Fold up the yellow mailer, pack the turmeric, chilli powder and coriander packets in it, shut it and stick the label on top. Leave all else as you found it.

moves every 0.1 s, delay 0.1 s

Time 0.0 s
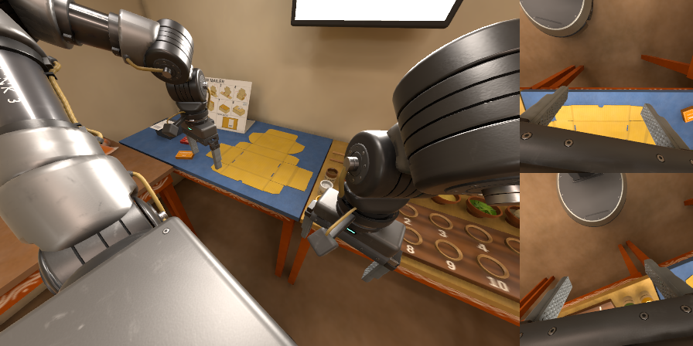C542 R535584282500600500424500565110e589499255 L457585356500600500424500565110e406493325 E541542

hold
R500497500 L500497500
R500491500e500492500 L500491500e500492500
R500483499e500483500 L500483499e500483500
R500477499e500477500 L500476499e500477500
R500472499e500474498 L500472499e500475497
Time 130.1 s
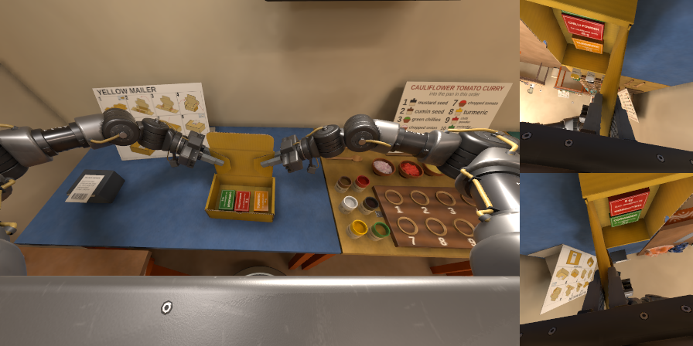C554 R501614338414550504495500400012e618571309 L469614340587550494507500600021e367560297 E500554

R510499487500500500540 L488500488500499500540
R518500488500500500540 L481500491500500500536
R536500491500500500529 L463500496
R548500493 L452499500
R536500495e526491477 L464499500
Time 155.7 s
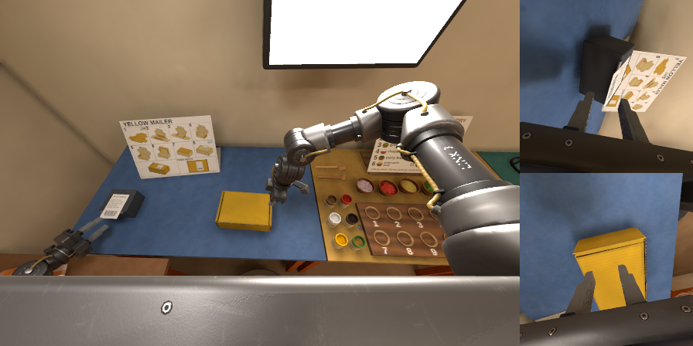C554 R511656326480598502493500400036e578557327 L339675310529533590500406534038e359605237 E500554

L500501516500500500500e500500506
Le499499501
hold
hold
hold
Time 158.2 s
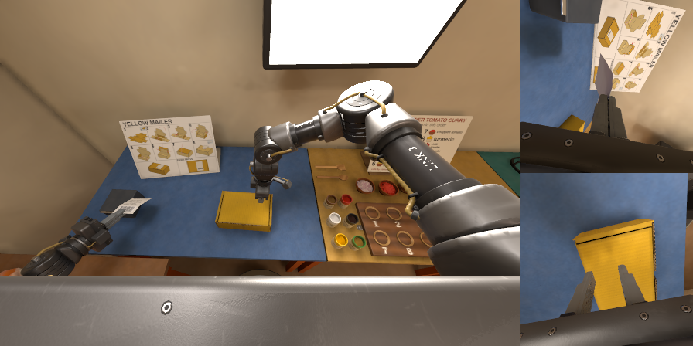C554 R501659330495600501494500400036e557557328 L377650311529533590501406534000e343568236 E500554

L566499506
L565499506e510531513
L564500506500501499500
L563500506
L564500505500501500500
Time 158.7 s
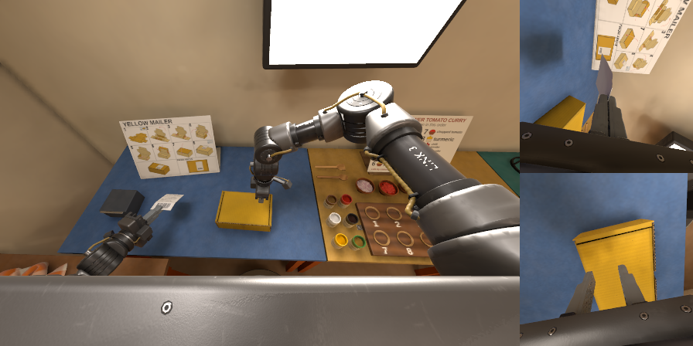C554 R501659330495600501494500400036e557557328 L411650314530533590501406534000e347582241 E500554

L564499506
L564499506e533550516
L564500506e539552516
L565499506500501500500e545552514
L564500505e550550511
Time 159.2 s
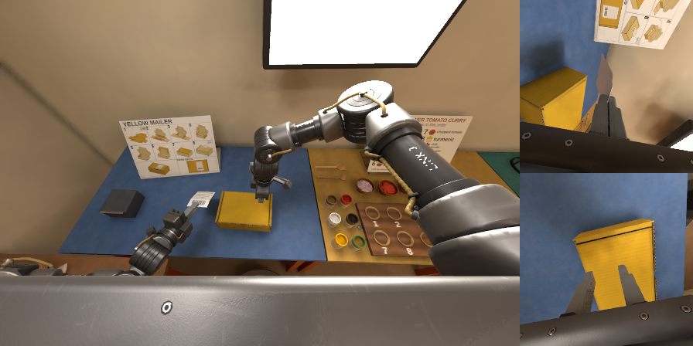C554 R501659330495600501494500400036e557557328 L444650318530533589502406534000e362607248 E500554

L564501504e556548509
L565505503e561544506
L564509500e562541494
L559512498e559534487
L537510497500500500500e537520490
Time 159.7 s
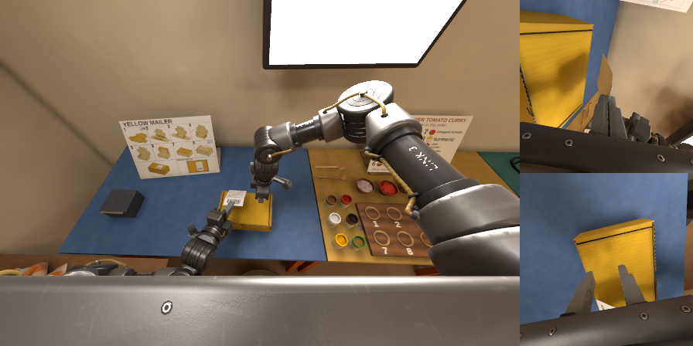C554 R501659330495600501494500400036e557557327 L476652319531533589502406534000e391631251 E500554

Le514507497
hold
L498500500
hold
hold
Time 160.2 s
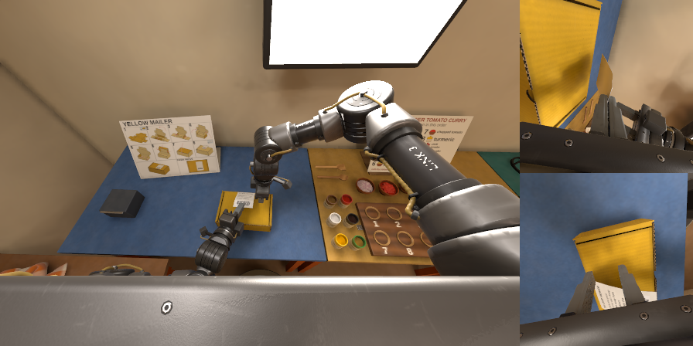C554 R501659330495600501494500400036e557557327 L483654319531533589502406534000e401636249 E500554

hold
R501500499
hold
hold
hold
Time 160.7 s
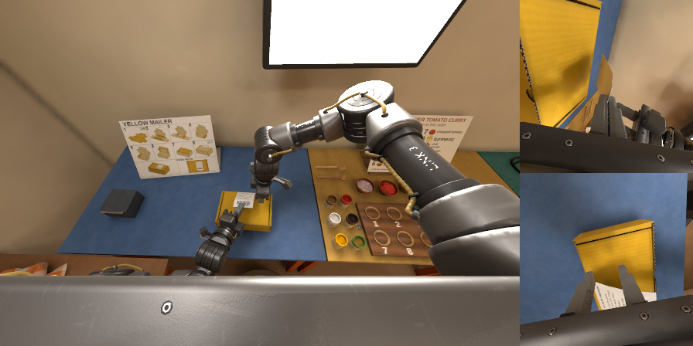C554 R501659330495600501494500400036e557557328 L483654319531533589502406534000e401636249 E500554

hold
R485502502 L501514500500501500500
R470507503 L501527499
R461515503 L499533495
R464523502e461518490 L498530490
R474525501500500500500 L499525489
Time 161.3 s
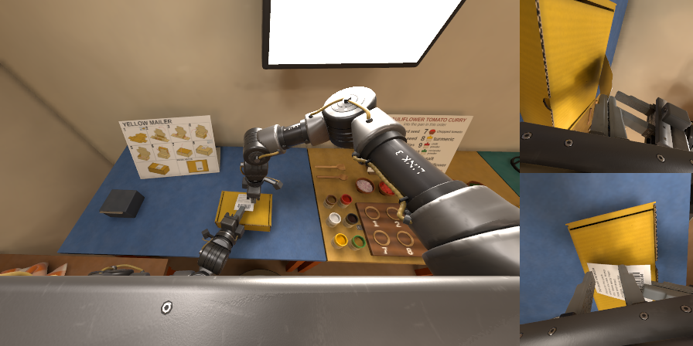C554 R492662331495600500493500400036e547560326 L483663318532533589502406534000e400636248 E500554

R486523501 L500519491
R494520501e492522494 L501511495
R499516501e498520496
R500513500e500515497
R500509500
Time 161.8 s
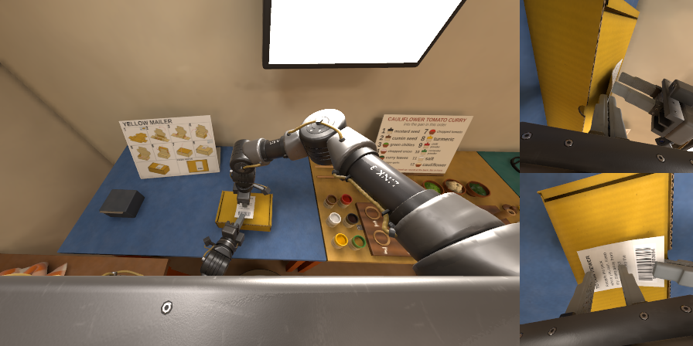C554 R484673331495600500493500400036e538570322 L483671315532533589502406534000e401637245 E500554

hold
hold
hold
R500505500 L500496500501500500513
L500495500
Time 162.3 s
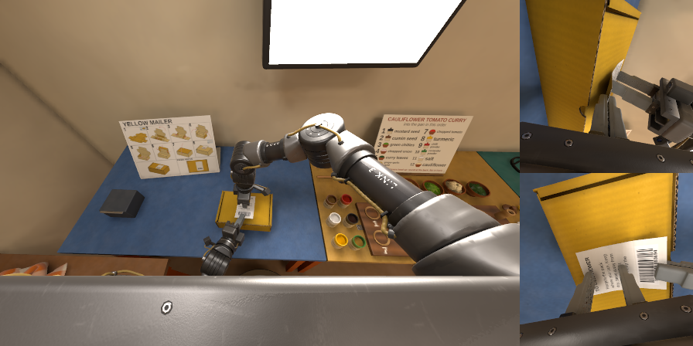C554 R484674331495600500493499400036e538572321 L483671315532534589502406535000e401637245 E500554

L500494498
L500496495
hold
R501504500 L499499497
L498498489
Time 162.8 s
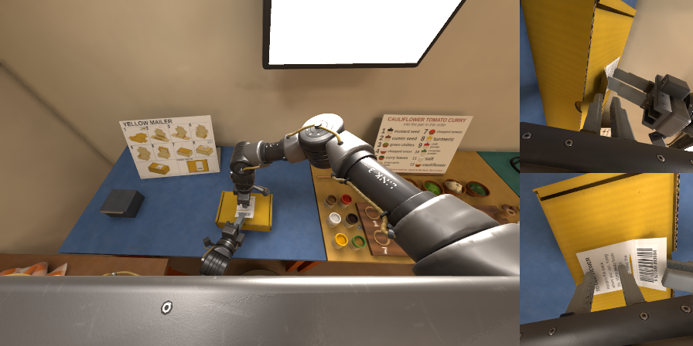C554 R484674332495600501493500400036e538572322 L483669314532533589502406534013e401637245 E500554

L494494479
L479487479e478491488
R501503500 L463480486e462483494
R501498500 L453476493e453476496
R500493498 L454477495e454473496
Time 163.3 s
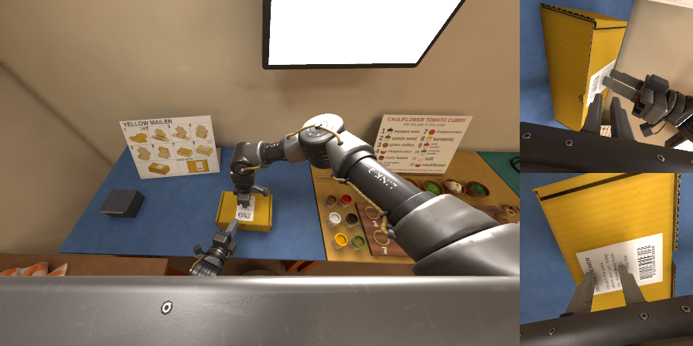C554 R484675332495600501494501400036e538572322 L474664306532533589503406534013e392633240 E500554

R500493489 L470484497e469480498
R500498480 L489493498e488492499
R500506483
R500510493
R500509500
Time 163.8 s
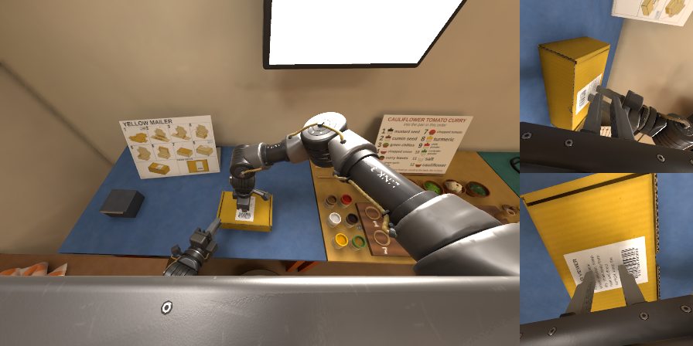C554 R484674326495600501494500400036e539572322 L462657304532533589503406534013e380626239 E500554

R500504501
R500498500
R499492499
R499493490
R499498480
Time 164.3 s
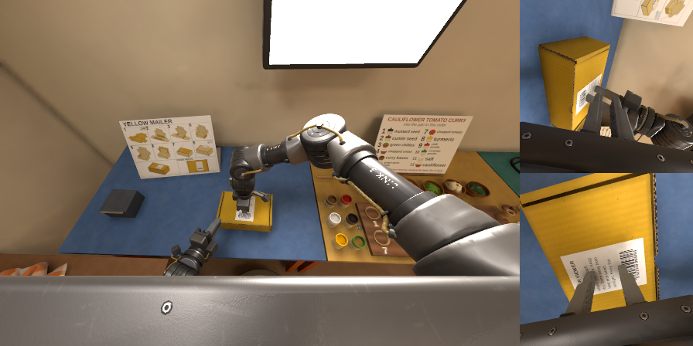C554 R484674325495600501493500400036e539572321 L462658304532533589502406534013e381626238 E500554

R499506483
R500510493
R500509499
hold
hold
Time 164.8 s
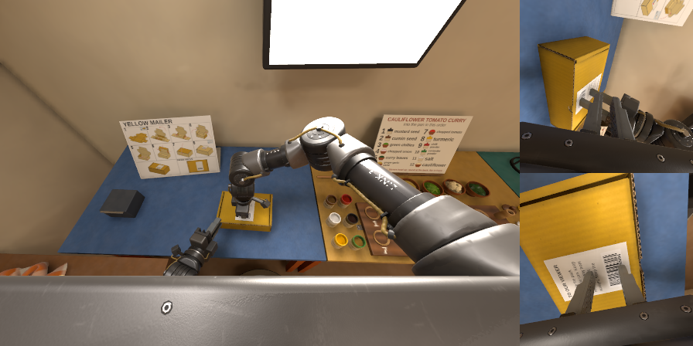C554 R483675320495600501493500400036e539574321 L462657304532533589502406534013e380626239 E500554

hold
R500504500499500500500
L499501502
hold
hold
hold
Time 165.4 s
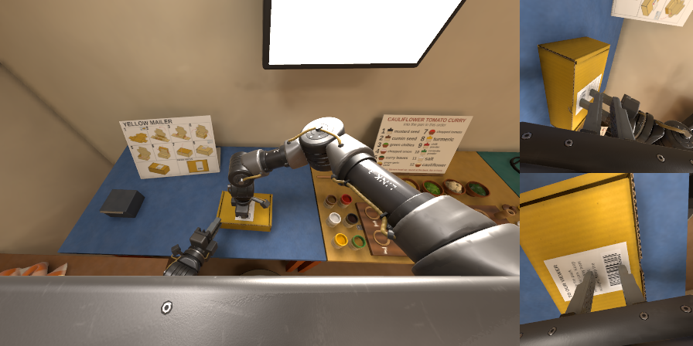C554 R483675320495600501493501400036e539574321 L462658305532533589502406534013e380626239 E500554

R501494500 L483491502500500500540
R504484501 L466483503500500500540
R516476502 L456478504500501500540
R531476502e531479512 L460480503500501500540
R544475503e543476513 L476487501500500500528
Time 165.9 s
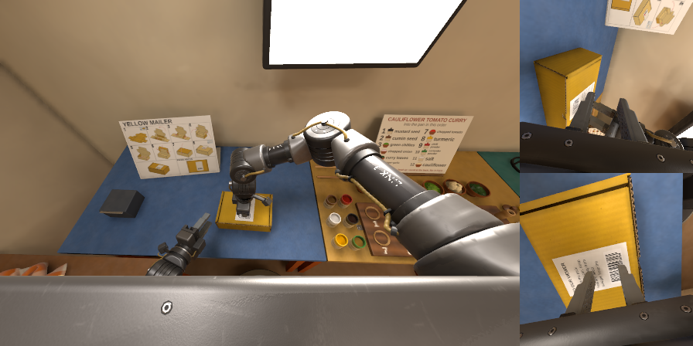C554 R486670320495600500493500400036e543570323 L451652305532533589503406534041e370617238 E500554

R550475503e550476511 L492495500
R553475503e553477508
R553475503
R552475503
R547476503
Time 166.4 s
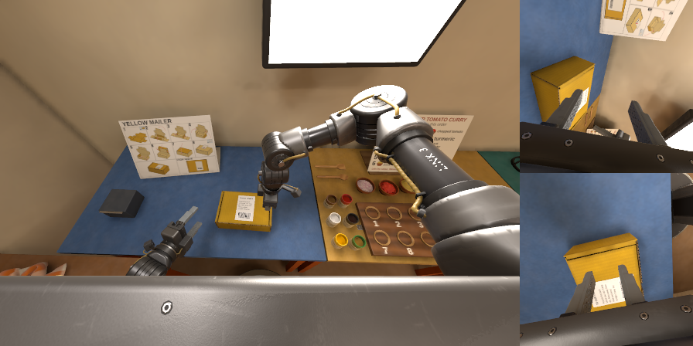C554 R510656321495600501493500400036e567558328 L444648306532533589503406534069e363610239 E500554

R531484502
hold
R501500500
hold
hold
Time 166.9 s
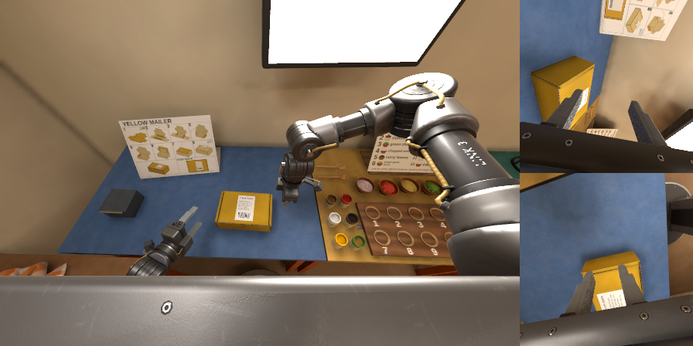C554 R523649323495600500493500400036e581552327 L444648306532533589503406534069e363610239 E500554

hold
hold
L502499499
hold
hold
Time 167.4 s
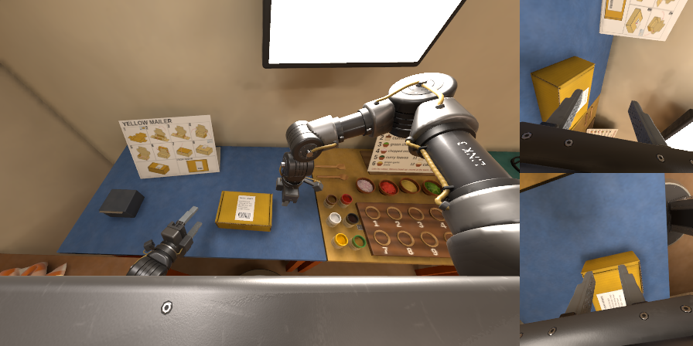C554 R523650322495600500493500400036e581552327 L444648305532533589503406534069e363611239 E500554

hold
hold
hold
hold
hold
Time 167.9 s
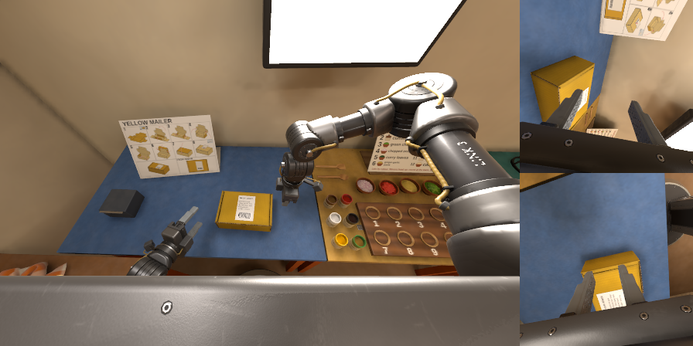C554 R523650322495600500493500400036e581552327 L445648305532533589503406534069e364611238 E500554

hold
hold
hold
hold
hold
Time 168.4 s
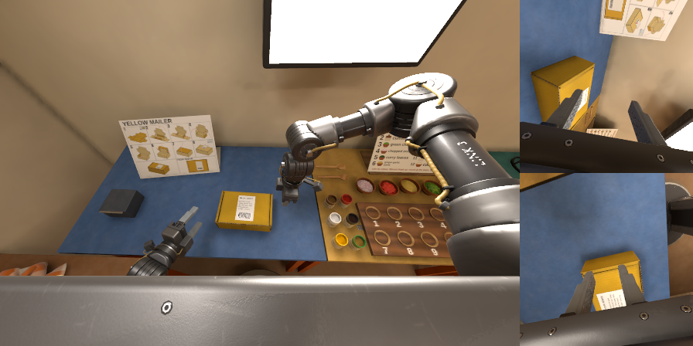C554 R523650322495600500493500400036e581552327 L445648305532533589503406534069e364611238 E500554

hold
hold
hold
hold
hold
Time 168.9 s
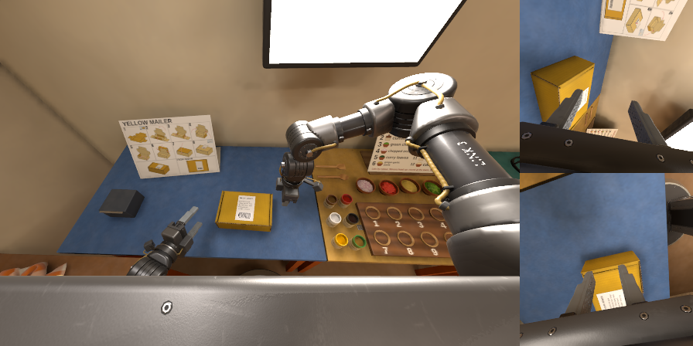C554 R523650322495600500493500400036e581552327 L445648305532533589503406534069e364611238 E500554

done
